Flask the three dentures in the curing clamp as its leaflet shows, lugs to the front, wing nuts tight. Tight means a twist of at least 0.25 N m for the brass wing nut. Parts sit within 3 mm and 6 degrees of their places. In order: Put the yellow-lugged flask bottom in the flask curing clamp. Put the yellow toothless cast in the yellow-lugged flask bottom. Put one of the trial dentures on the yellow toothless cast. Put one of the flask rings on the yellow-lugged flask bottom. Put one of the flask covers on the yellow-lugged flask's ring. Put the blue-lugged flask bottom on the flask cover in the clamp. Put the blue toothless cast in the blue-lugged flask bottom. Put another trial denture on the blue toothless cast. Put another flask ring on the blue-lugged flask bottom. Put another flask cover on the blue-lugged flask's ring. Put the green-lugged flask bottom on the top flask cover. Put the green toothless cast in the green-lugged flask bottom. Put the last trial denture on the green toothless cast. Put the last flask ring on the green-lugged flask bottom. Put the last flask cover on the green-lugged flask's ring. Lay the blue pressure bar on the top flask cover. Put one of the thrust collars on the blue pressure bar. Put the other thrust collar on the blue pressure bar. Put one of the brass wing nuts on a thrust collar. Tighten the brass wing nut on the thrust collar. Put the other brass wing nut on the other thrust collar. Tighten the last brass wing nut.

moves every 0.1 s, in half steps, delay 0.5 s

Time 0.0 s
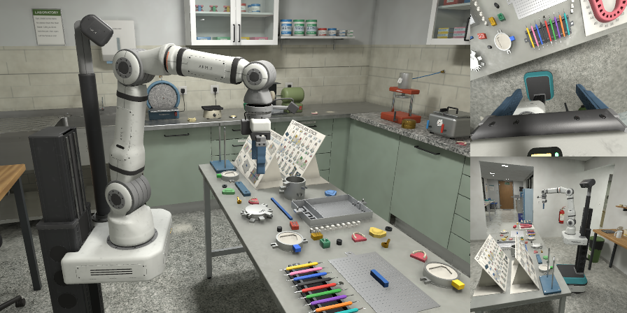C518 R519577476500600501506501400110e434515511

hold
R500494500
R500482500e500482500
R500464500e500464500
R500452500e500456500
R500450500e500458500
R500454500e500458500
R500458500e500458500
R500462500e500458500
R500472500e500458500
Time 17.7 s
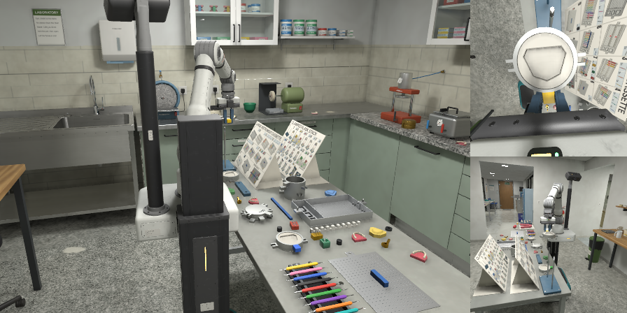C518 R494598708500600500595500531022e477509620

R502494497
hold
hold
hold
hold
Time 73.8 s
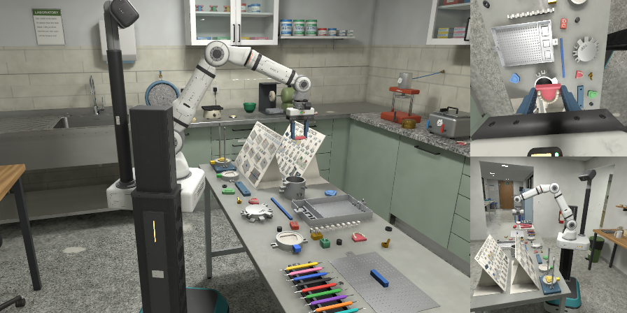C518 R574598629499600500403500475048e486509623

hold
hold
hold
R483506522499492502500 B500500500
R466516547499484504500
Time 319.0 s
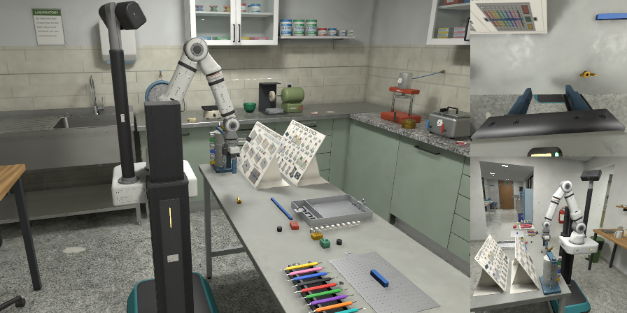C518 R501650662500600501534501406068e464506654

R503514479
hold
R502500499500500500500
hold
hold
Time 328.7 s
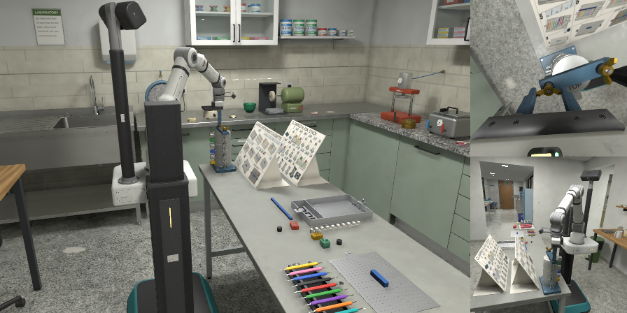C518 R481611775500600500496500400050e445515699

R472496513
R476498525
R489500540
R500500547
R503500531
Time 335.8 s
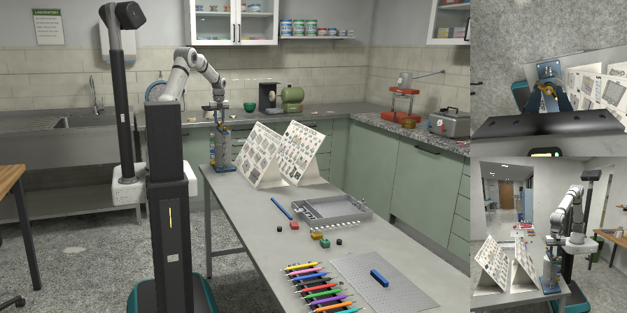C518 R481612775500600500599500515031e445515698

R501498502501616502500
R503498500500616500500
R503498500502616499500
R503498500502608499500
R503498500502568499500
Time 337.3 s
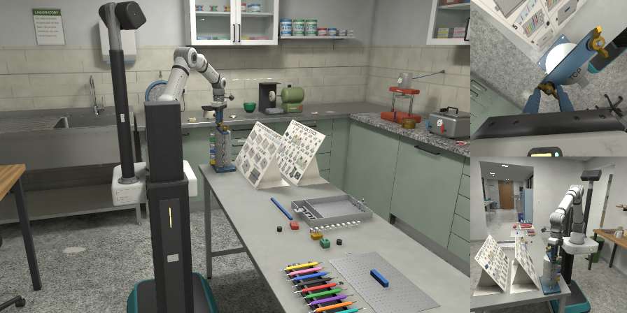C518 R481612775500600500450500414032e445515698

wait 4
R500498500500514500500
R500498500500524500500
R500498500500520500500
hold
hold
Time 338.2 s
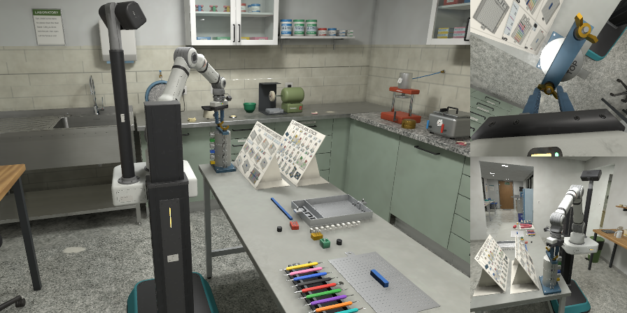C518 R481612775500600500435500424033e445515699

R501498502500514500500
R501498502500524500500
R501498502500520500500
hold
hold
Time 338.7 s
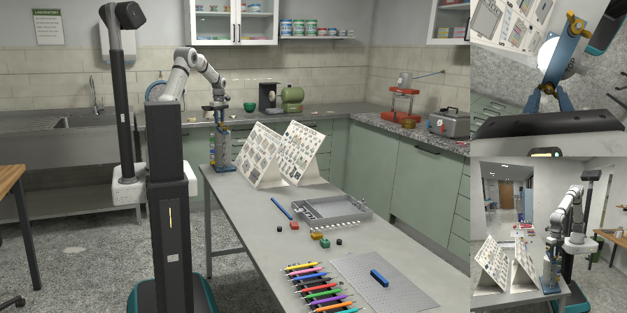C518 R481612775500600500427500431032e445515699

R501498502503516500500
R501498502503524500500
R501498502500520500500
hold
hold
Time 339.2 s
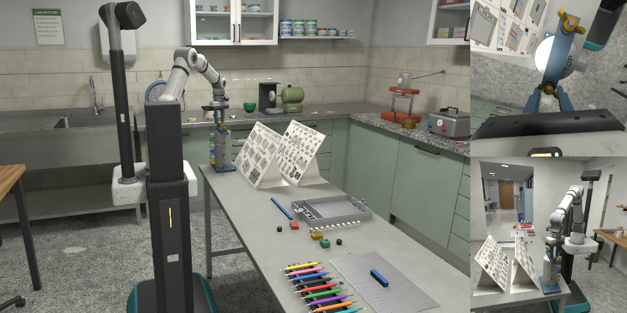C518 R481612775500600499421500439033e445516699

R501498502502516499500
R501498502502526499500
R501498502500520500500
hold
hold
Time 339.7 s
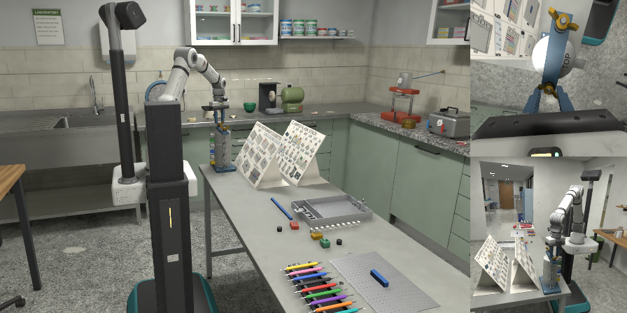C518 R481612775500600500415500447033e445515699

R501498502503516500500
R501498502503526500500
R501498502500520500500
R501498502500510500500
R500498500500506500507
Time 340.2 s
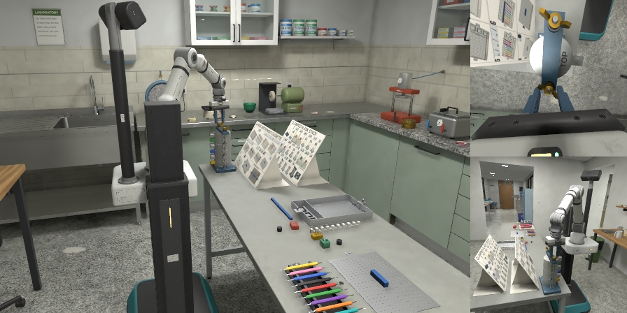C518 R481612775500600499410500457033e445515699

hold
hold
hold
hold
R500498500501514502500
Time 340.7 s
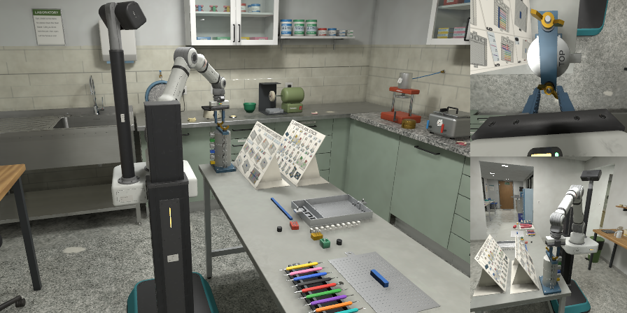C518 R481612775500600500406500465033e445515699

R500498500501520502500
hold
R500498500500514500500
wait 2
R500498500502512499515
hold
R500498500500512500500
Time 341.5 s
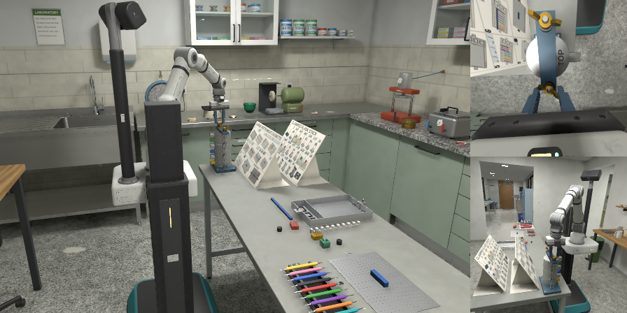C518 R481612775500600500405500468035e445515699

hold
R500488500
R496466498
R476454494500500500540
R446456485500500500540
R414462478500500500540
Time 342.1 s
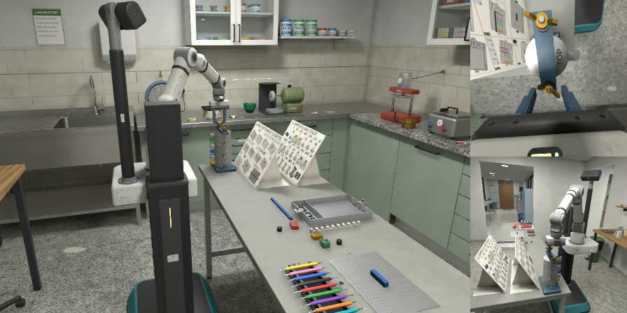C518 R481612775500600500404500473050e445515698

R388464471500500500540
R375470469500500500540
R371478467
R373484470
R382486474
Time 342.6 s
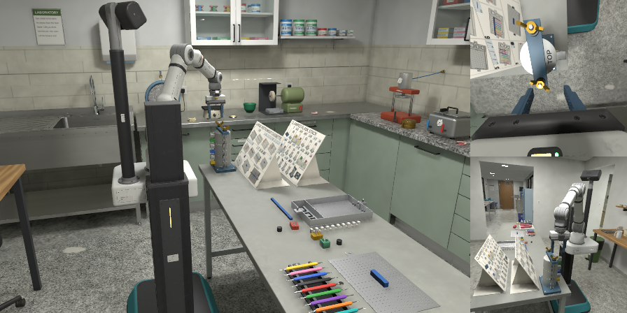C518 R473603773500600500403500474065e441511694

R402490480
R432492487
R462494492
R486498496
hold
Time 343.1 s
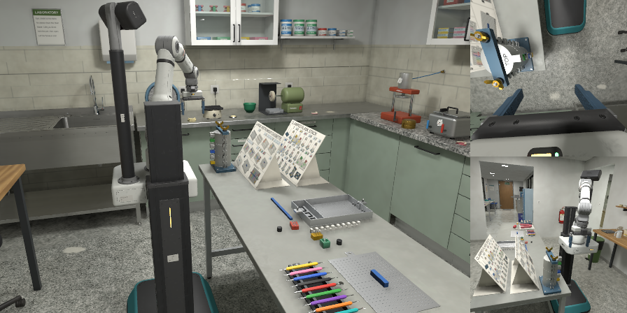C518 R440596764501600501403501474109e427503681

hold
hold
hold
hold
hold
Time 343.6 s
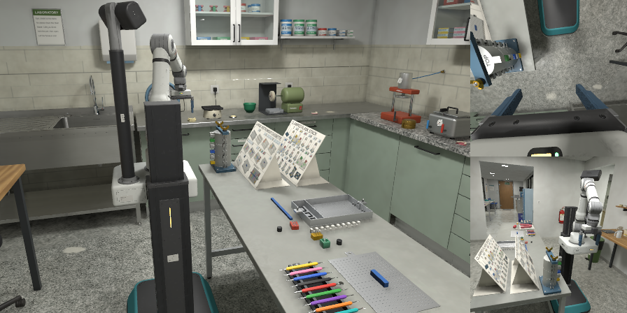C518 R428595761500600500403500474110e422501676

hold
R500502500
hold
R500500500
hold
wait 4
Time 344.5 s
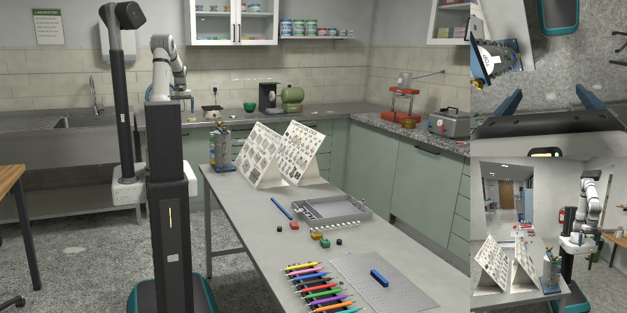C518 R428595762500600500403500474110e422501676

hold
hold
hold
hold
hold
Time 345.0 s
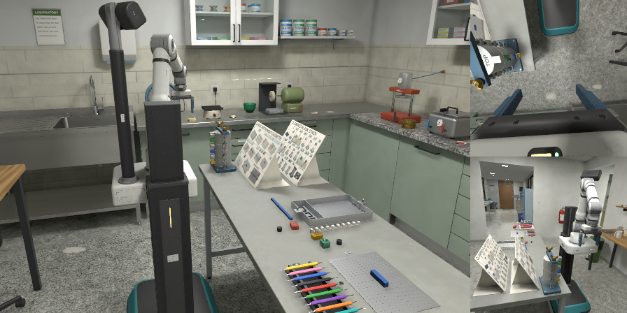C518 R428595762500600500403500474110e422501676

hold
hold
hold
hold
hold
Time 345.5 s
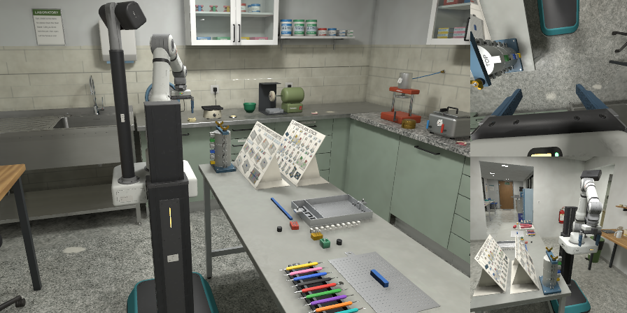C518 R428595762500600500403500474110e422501676

done
